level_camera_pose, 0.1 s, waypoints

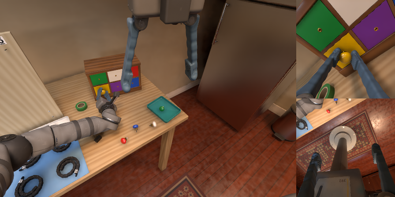R 24 175 238, 0 100 0, 96 0 27, 124. L -261 560 624, -37 13 92, 63 77 14, 23. Camera 1430, 0 70 71, 100 0 0
R506544310500600500596500527124 L435640406463513592563577514023

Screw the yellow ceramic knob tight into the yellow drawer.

L435640406463512592497599486018
